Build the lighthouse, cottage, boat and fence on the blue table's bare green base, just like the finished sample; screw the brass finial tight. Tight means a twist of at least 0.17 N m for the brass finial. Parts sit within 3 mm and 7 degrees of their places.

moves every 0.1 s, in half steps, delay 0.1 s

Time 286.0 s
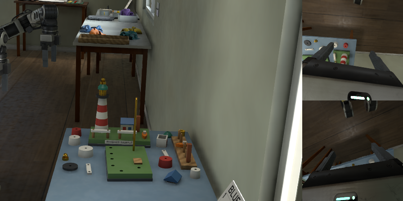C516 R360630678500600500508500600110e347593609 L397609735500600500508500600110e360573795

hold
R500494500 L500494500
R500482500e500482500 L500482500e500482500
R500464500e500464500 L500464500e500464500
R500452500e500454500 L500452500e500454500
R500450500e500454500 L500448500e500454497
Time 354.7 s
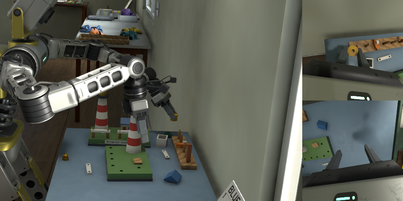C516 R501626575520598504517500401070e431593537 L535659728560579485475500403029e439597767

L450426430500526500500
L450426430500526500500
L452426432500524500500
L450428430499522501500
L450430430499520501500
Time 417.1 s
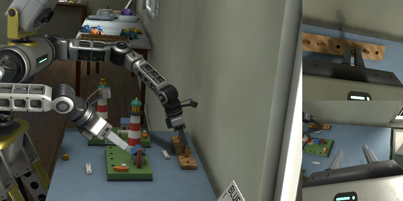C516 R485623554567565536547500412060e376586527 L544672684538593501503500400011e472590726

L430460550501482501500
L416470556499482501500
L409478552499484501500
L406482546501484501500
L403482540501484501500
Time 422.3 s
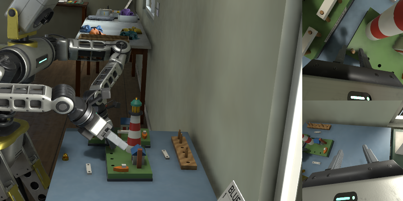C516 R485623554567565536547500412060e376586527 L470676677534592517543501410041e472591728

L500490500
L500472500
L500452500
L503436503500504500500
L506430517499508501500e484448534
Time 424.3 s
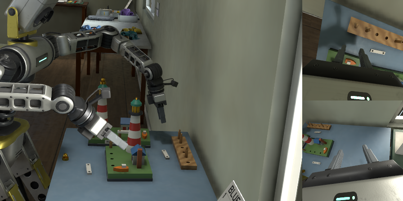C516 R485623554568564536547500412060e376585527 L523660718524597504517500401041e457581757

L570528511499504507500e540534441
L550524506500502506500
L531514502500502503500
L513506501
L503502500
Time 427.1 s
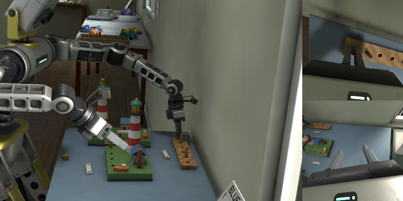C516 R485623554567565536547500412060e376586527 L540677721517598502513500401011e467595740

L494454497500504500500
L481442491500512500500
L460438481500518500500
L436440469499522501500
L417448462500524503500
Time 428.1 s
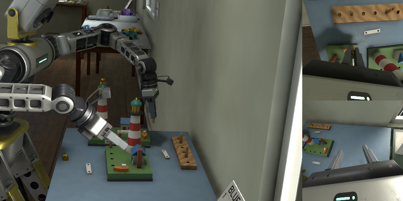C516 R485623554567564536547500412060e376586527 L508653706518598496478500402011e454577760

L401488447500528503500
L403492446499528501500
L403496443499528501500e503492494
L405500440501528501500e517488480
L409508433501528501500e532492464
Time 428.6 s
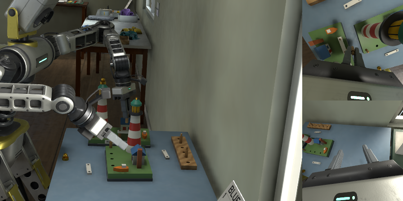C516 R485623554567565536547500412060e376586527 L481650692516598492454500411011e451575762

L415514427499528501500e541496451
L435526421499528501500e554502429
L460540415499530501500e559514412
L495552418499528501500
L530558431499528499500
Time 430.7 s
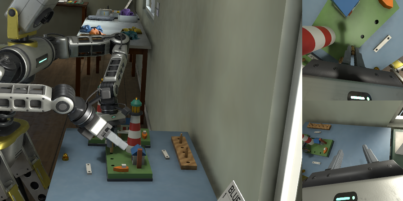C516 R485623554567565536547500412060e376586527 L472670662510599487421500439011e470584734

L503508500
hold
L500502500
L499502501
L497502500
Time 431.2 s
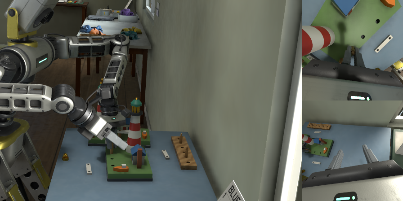C516 R485623554567565536547500412060e376586527 L472672662511598486420500439011e470585734

L499504499
L500506497
L500506500
L501504501
hold
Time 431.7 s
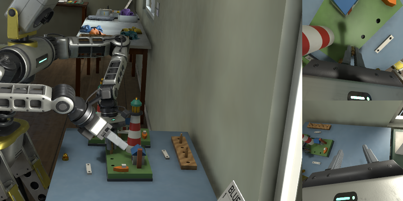C516 R485623554567565536547500412060e376586527 L472673662511598486420500439011e470586733

hold
L500508500
L500516500e503504491
L500516500
L500512500
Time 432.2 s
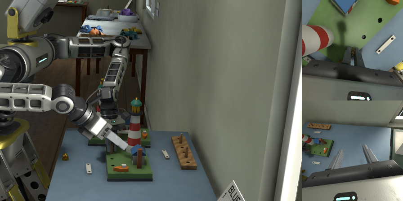C516 R485623554568564536547500412060e376585527 L472675662511598486420500439011e470586733

hold
hold
hold
L500504500500500500530
hold
hold
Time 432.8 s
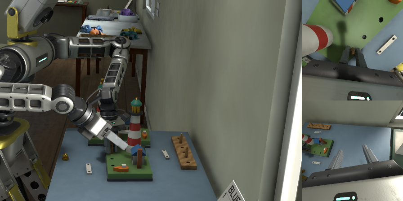C516 R485623554567565536547500412060e376585527 L472676662511598486420500439019e470587733

hold
L499488501
L496470504
L490450507500496500500
L480436512500488500500
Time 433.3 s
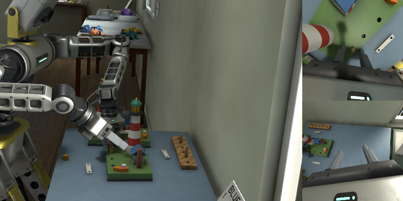C516 R485623554567565536547500412060e376585527 L471672662511598486421500439041e470585734

L479426525499482501500
L483420544499476501500e469448553
L498420559500472500500
L521426570501470499500
L544436573499472499500
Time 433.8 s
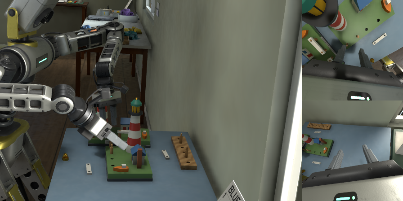C516 R485623554567565536547500412060e376586527 L468651673514598488435500424041e463574746

L560446574499472499500
L572458572500472500500
L581470566500474500500
L588484562500474497500e481502520
L593498556500476497500e496502504
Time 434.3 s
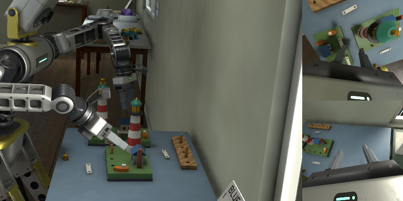C516 R485623554567564536547500412060e376586527 L487639693518598490457499410041e450571763

L596512550500476497500e508508494
L599526542500476497500e521514484
L597538535501476496500e531516474
L595548528501476496500e537518464
L591558521500478497500
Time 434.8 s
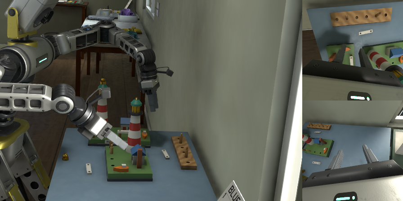C516 R485623554567565536547500412060e376585527 L514645704522597495479500402041e453574760

L588564515500478497500
L584566511500480494500
L578566508500482494500
L565558504501484496500
L548544502501488496500
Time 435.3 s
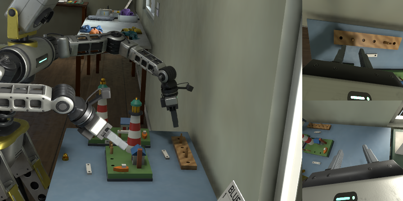C516 R485623554567565536547500412060e376586527 L535660708524597499497499400041e464584747

L530526498500494497500
L511512497
L503504497
hold
hold
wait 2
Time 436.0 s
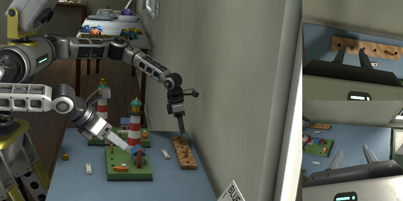C516 R485623554567565536547500412060e376586527 L542667708526597500502500400041e468589740

hold
hold
L500500500500498500500
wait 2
L500512500500500500491
L500524500
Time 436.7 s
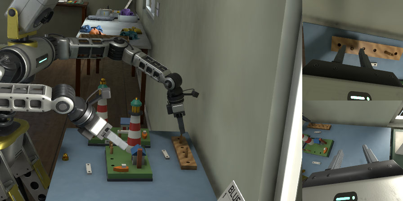C516 R485623554567565536547500412060e376586527 L542667708526597501503500400041e468589740

L500534500
L499538501
L500534500
L500526500
L499514499
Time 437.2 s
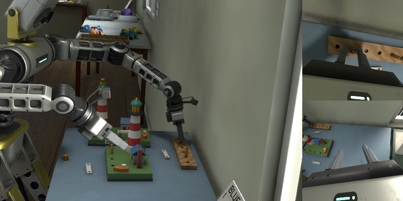C516 R485623554567565536547500412060e376586527 L542676709526597501503500400032e468594738

hold
hold
hold
L501498501500502500468
hold
hold
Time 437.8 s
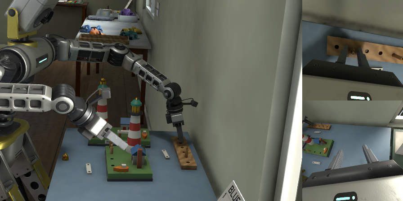C516 R485623554567565536547500412060e376586527 L541677708526597500502500400029e468595738

hold
L500492500
L500476500
L499458501500502500500
L494444500500510500500
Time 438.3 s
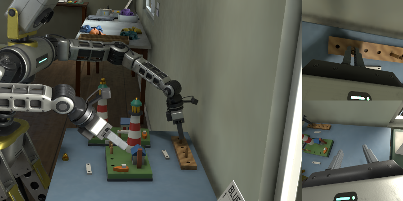C516 R485623554567565536547500412060e376586527 L542673709526597500502500400011e468593739

L480436503500518500500
L453436508500524500500e472452556
L428450506500528500500e458452567
L409472499499528501500
L399490487500528503500
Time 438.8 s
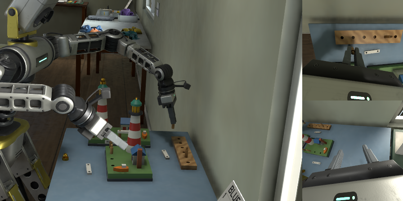C516 R485623554567565536547500412060e376585527 L529658710526596495482500402011e462582751

L399494475500530503500
L400494465501530501500
L404492458500528500500
L407492450499528501500
L412488444500528503500e496488502
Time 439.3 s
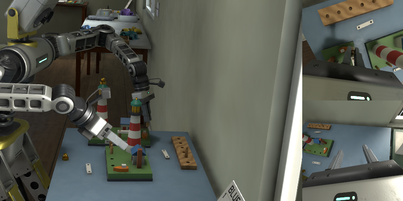C516 R485623554567565536547500412060e376586527 L503656702524596489456500410011e451579763

L417484437500528503500e505484491
L421480432499528501500e512486484
L426480429500528500500e522486474
L432480424500528500500e532480461
L436482419499528501500
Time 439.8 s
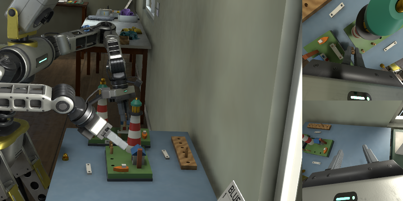C516 R485623554567565536547500412060e376586527 L481651684520597483434500425011e453576761

L440482415499528501500
L449490412501526501500
L460500406500526500500
L480520409499528501500e543506411
L501548421499528501500e536524421
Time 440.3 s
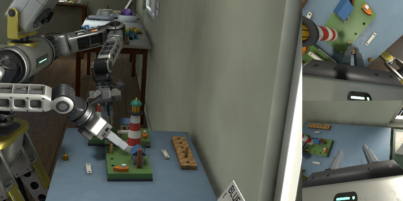C516 R485623554567565536547500412060e376586527 L467648659514597479417500445011e465572742

L520568444500526500500e527540443
L532578472499524499500e516548469
L532572492499520499500
L524554501499514499500
L513534504500508500500
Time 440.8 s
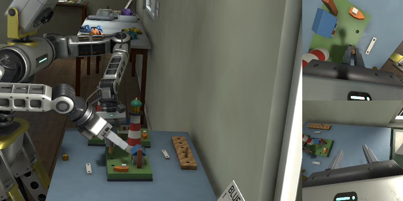C516 R485623554567565536547500412060e376585527 L472665649509597476407500463011e472582727

L506514503
hold
hold
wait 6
L500506500
L500510500
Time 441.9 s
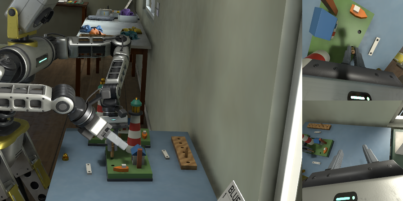C516 R485623554567565536547500412060e376585527 L473669649508597476406500467011e472585727

L500510500
L500510500499500499500
hold
L500504500
hold
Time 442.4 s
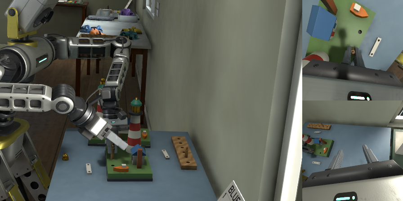C516 R485623554567565536547500412060e376585527 L473671649509597475406500467011e472586727

L497502503
L497502500
hold
L500504500
L500508500
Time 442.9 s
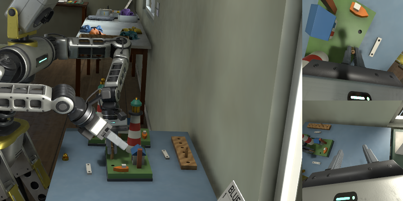C516 R485623554567565536547500412060e376585527 L473672649509597475406500466011e472587727

hold
hold
hold
L500508500
L500516500
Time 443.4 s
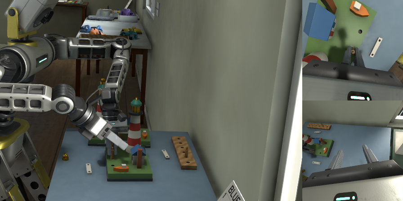C516 R485623554567565536547500412060e376585527 L473673649509597476406500466011e472587727

L500516500
L500512500
hold
hold
L501506501501500501530
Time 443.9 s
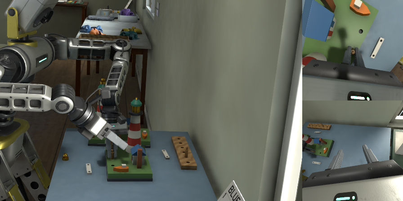C516 R485623554567564536547500412060e376585527 L473675649509597475406500466011e472589726

hold
L500504500
hold
L500496500
L500480500
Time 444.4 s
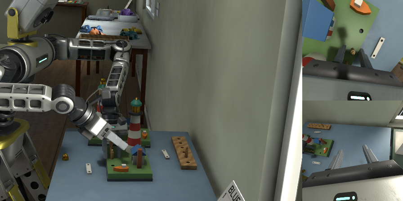C516 R485623554567565536547500412060e376585527 L473676649508597476406500466041e472589726

L501460499
L505446486500494500500e500466494
L513438469500488500500e502462480
L526434450500480500500e505466460
L538430440500474500500e505466449
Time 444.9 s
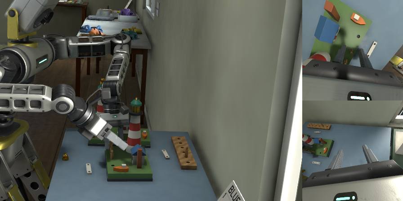C516 R485623554567565536547500412060e376586527 L475663645510597477408500461041e472583725

L551428447500472500500
L564426465500474500500
L578438497499474499500
L585456526499472499500
L589478549500472500500
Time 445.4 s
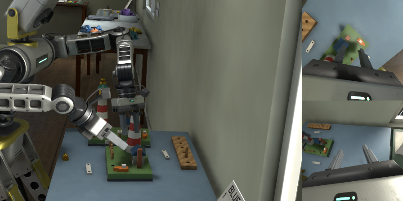C516 R485623554567565536547500412060e376586527 L492645636516597480421500438041e472575716

L589498560500472500500
L586516566500472500500
L584528566500472500500
L582538562499472499500
L580544558500472497500
